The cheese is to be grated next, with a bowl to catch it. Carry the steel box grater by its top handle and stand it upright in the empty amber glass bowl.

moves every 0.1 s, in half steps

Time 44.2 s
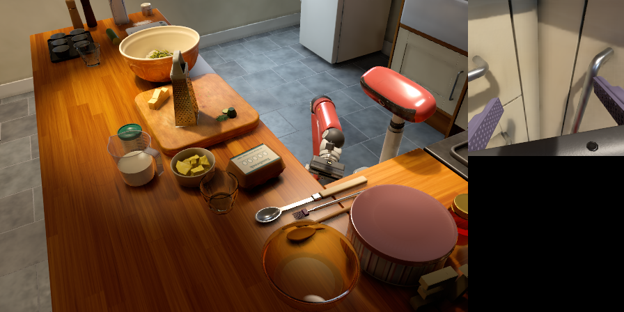C540 R555727466466529411407476528110e582730603

R498500499
R499488504496502499500
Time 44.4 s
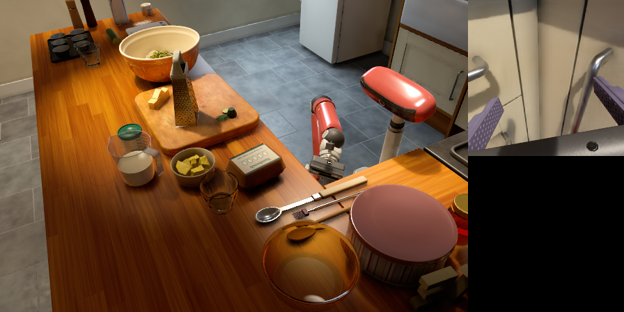C540 R555726466466529411407476528110e582730603

R499470513491508495496e499510508
R499446525485514490500e511516511
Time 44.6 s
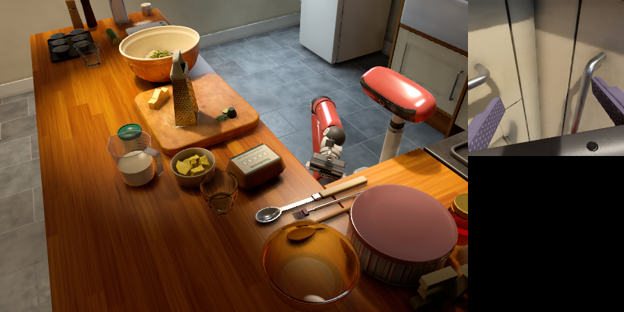C540 R555723468463526411408480532106e582731603

R499426536479518488495
R499418540473522485500
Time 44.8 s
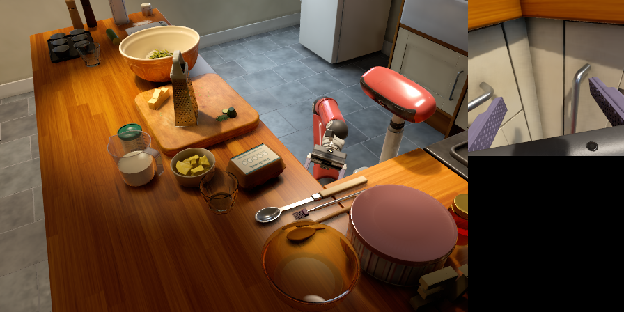C540 R555717471459522411409485538101e585733605

R497418540474524484496
R494422536474524484500
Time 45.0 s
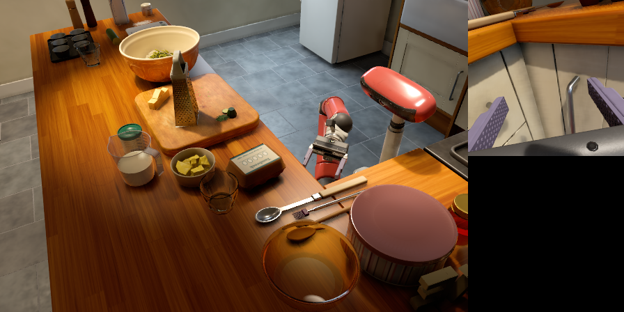C540 R555708475453516413412494547097e592735605

R493426536474524484495
R490430532474524484500
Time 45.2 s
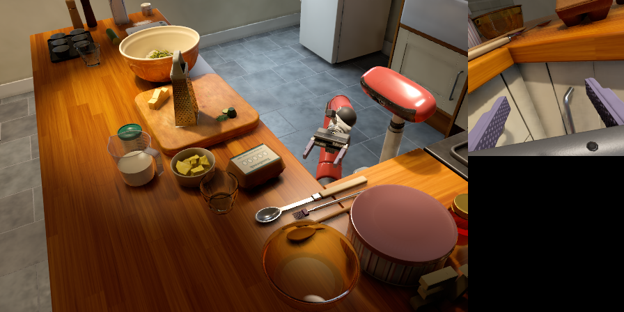C540 R555700479447511416416504554092e599735604

R485432528475524482496
R480436524475522482500
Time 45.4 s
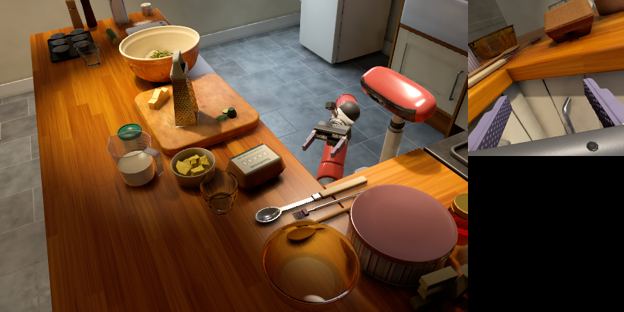C540 R553693482440507420422515560088e606735601

R479438522475522482496
R472442521477524482500
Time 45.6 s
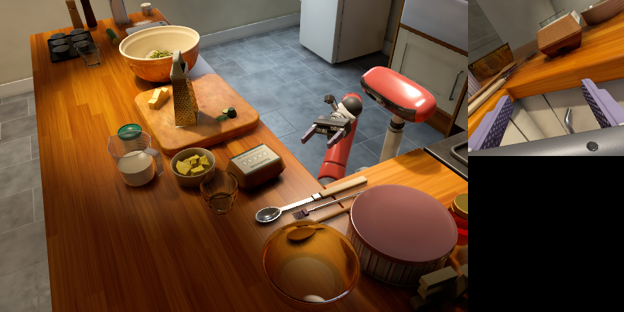C540 R551685486433504426429528565084e611733598

R467444519477524482495e563478449
R460446519475524482500e558476445
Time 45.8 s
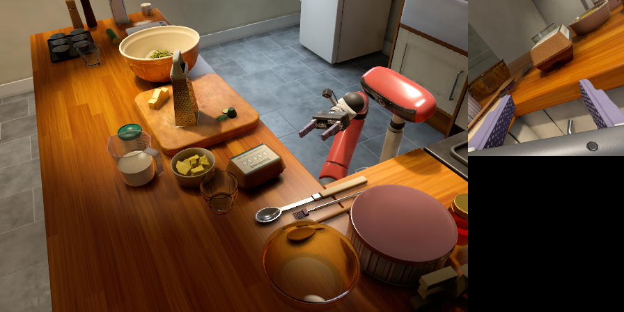C540 R547679488427502432437538568079e617731593

R454448519474524484496
R448450518474524484500
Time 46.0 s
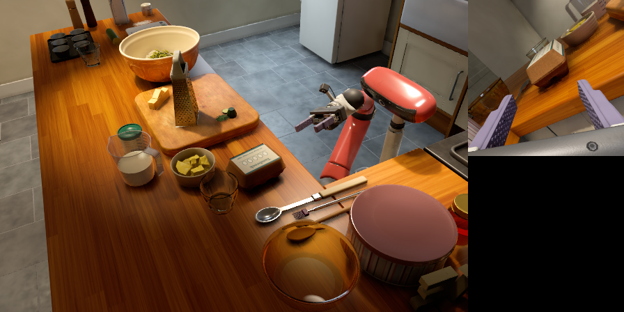C540 R543674490421500438446548569075e622728587

R443452519474524484495
R440456522474524484500
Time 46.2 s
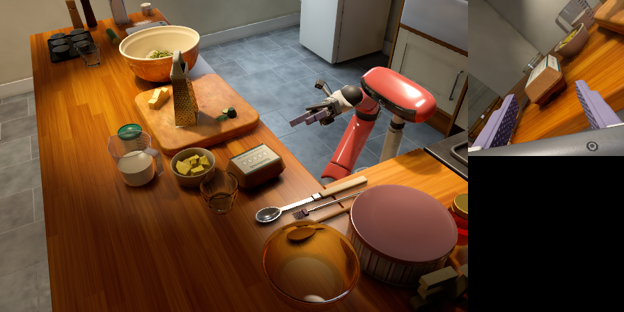C540 R537669492416500445455557569070e625724580

R435458524473524485496
R432460527473524487500
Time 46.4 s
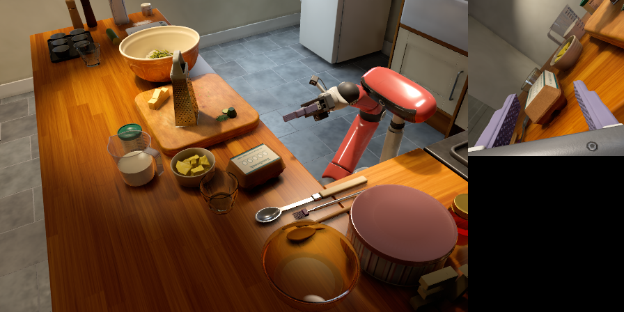C540 R532666494413500450462564567066e627720574

R426462529473524487496
R423464532473524487500
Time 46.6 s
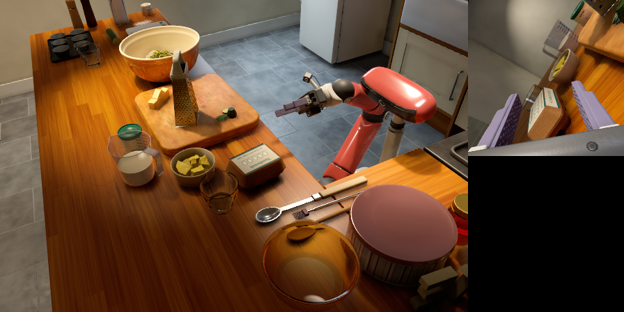C540 R523661498408499460472573562062e628716567

R420466535471524487495
R416470538470522488500
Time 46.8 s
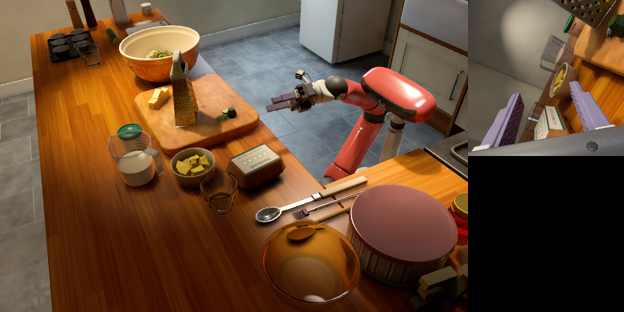C540 R515657501405500468481581556057e627712561

R415472542469522490496
R412474545471522493500
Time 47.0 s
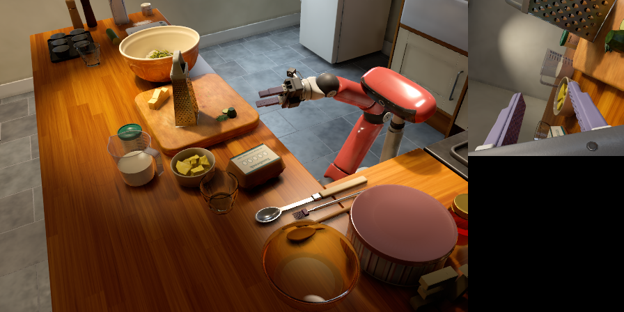C540 R506654506403500475488587548053e624708555

R411476547471522493495
R411480547469522492500
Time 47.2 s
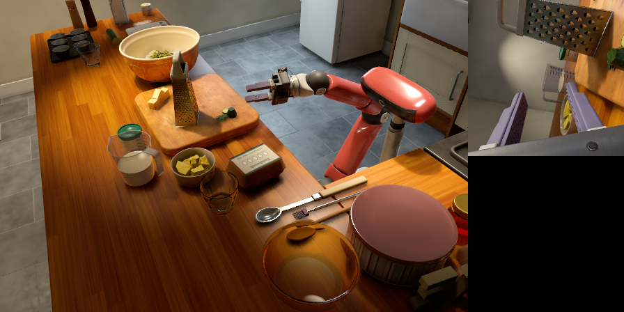C540 R497652511401500483493592539048e621704549

R410482549466520493496
R407486545465518495500
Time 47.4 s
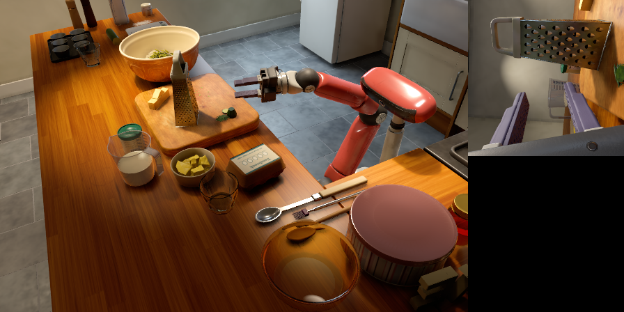C540 R490651514401501488497595531044e616701544

R408488544465516497496
R416490534468514498500
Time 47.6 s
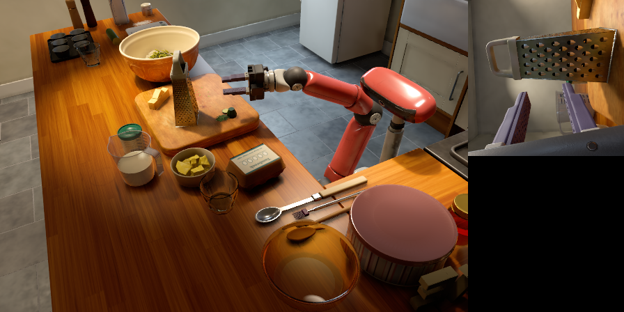C540 R479649520400501495500599515040e609697540

R430494524472510500495
R447496514478506500500
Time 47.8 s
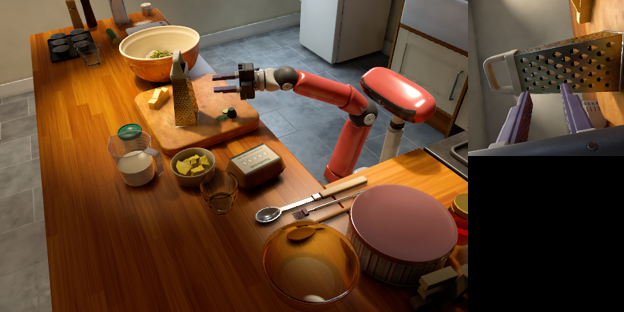C540 R473649522400500498500600508035e604695536

R465496508483502500500
R479496505
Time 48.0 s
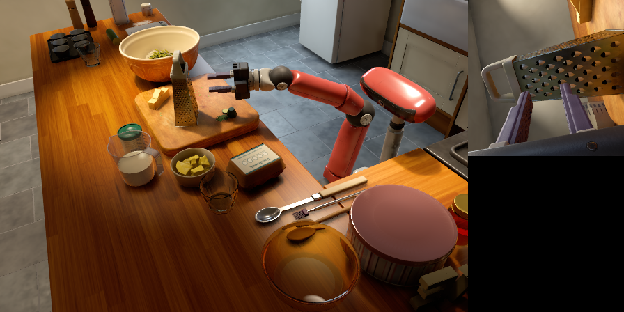C540 R469648523400500499500600502035e601694535

R490498503496500500500
hold
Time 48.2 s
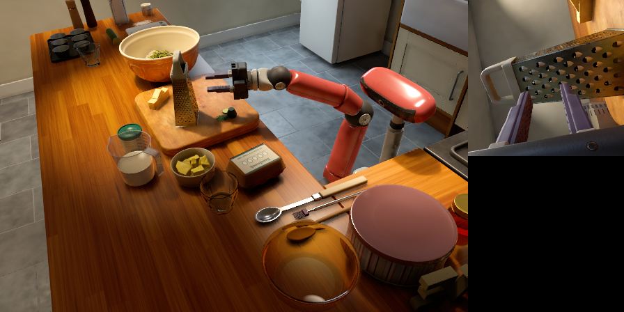C540 R468648523400500499500600500035e600694535

R502500501
hold
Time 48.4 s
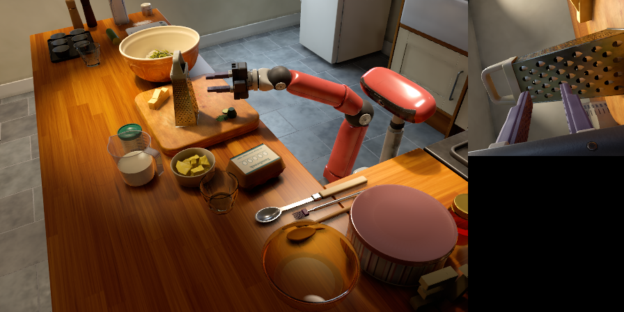C540 R468648523400500499500600500035e600694535

R501496503e505494493
R499482502e502482494
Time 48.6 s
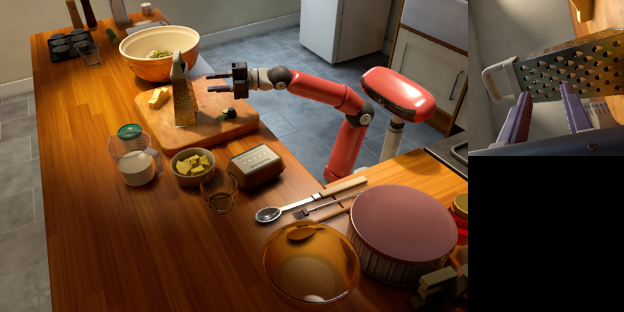C540 R468648523400500499500600500035e600694534

R499466502e501466498
R500454500e498456499
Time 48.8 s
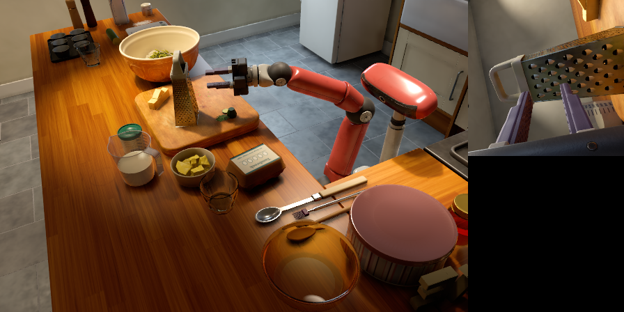C540 R468643523400500499500600500035e600691534

R499444502e496452500
R499446502e496454500
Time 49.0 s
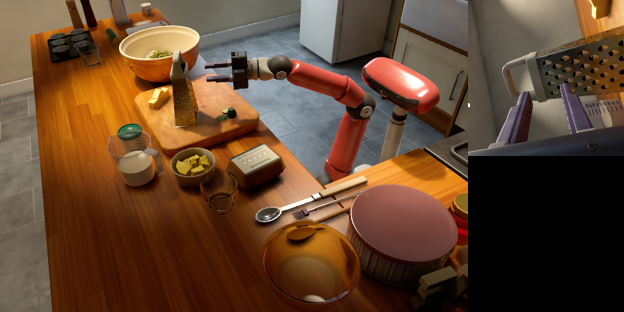C540 R468637523400500499500600500035e599686534

R499454502e500456500
R499456502e500456500
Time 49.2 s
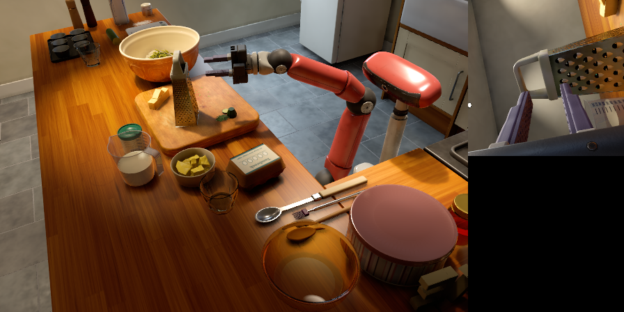C540 R468633523400500499500600500035e599681534

R499458502e500456500
R497458501e500458500
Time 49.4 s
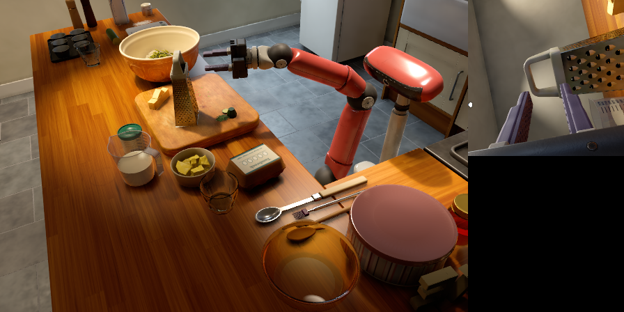C540 R468628523400500499500600500035e599676534

R500462500e503458499
R500472500e508460501
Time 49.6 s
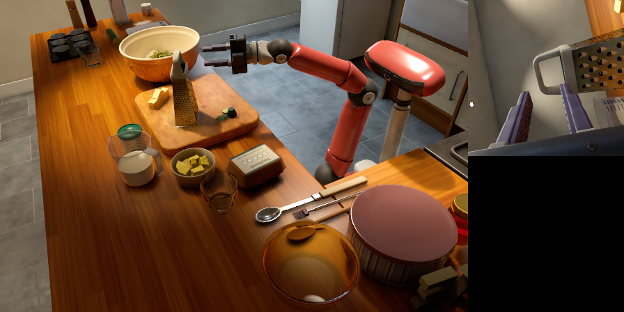C540 R468625523400500499500600500035e599672534

R499488502
hold
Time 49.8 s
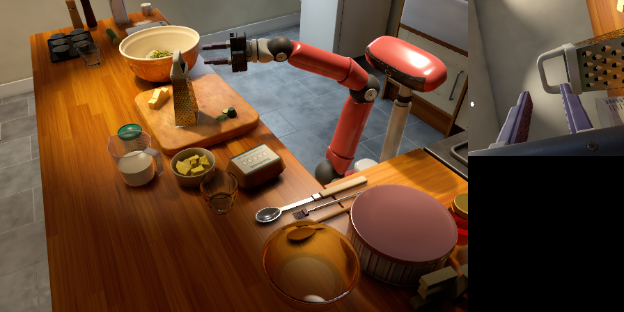C540 R468624523400500499500600500035e600669534

hold
hold
hold
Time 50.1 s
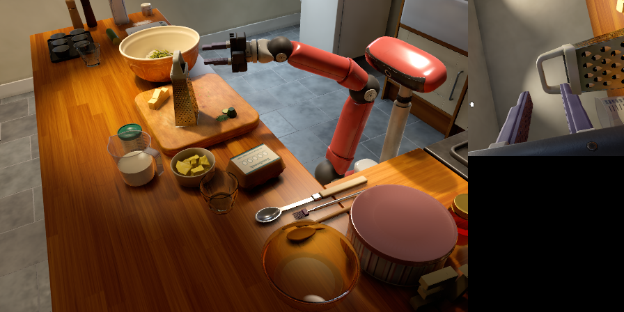C540 R468624523400500499500600500035e600669534

R486496499
R467494496
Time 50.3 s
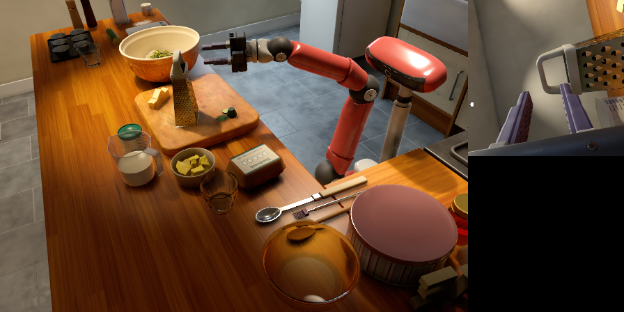C540 R468623523400500499500600500035e599669534

R448494495
R438496495
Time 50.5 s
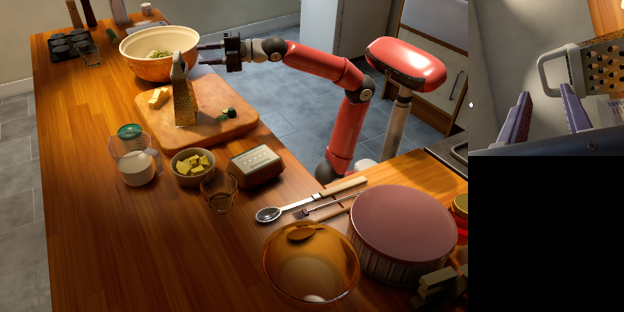C540 R463623522400500499500600500035e595668533

R431496495
R433496495
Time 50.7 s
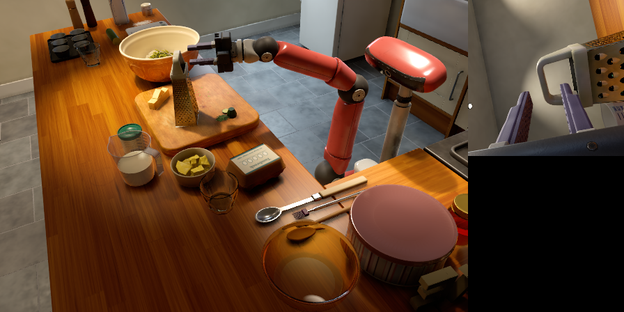C540 R457623521400501499501600500035e588667532

R443496497
R455496500
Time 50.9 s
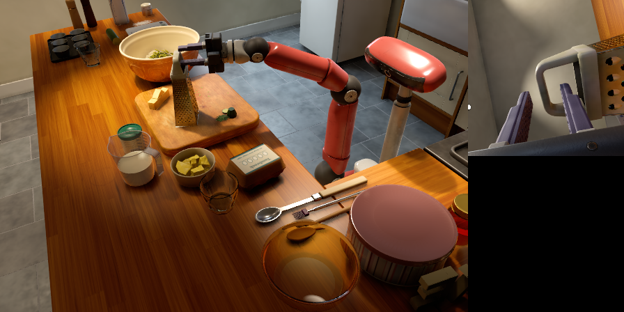C540 R449622521400501499501600500035e582666530

R470498501
R480498501
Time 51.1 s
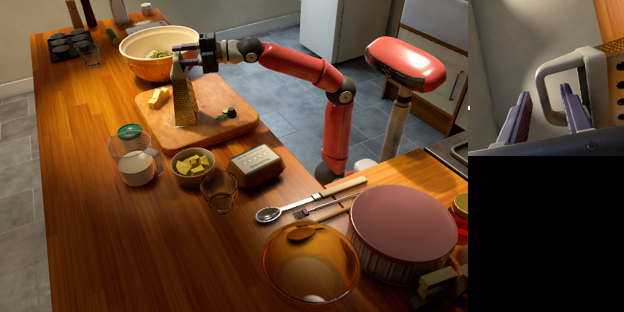C540 R446622521400500499500600500035e579666529

R493498502
hold
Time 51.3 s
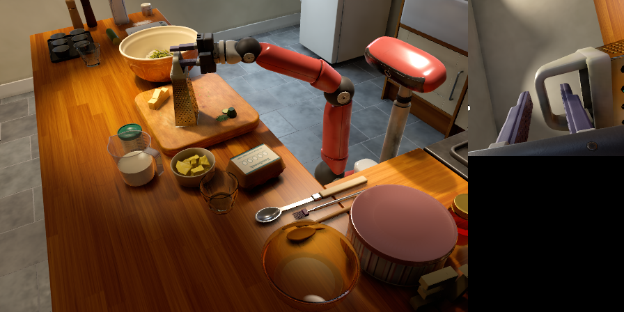C540 R444622521400500499500600500035e577666529

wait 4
R501498503
R500498504
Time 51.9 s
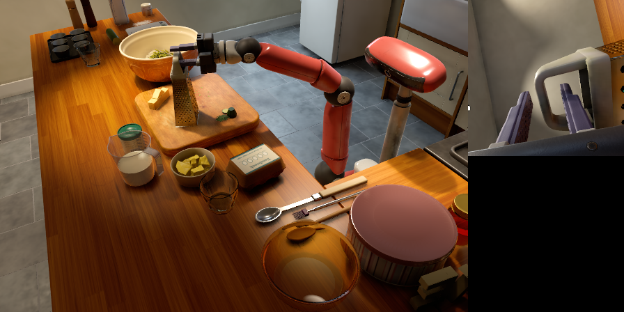C540 R444622521400500499500600500035e578666529

hold
hold
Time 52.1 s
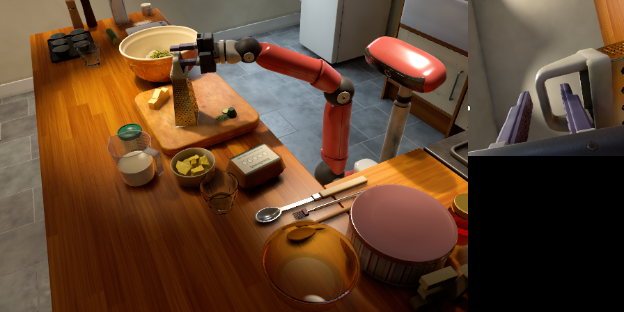C540 R444622521400500499500600500035e577666529

hold
R501498503500500500465
hold
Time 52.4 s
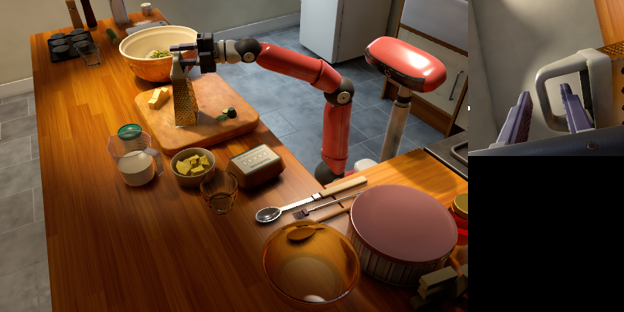C540 R444622521400500499500600500035e577666529

hold
hold
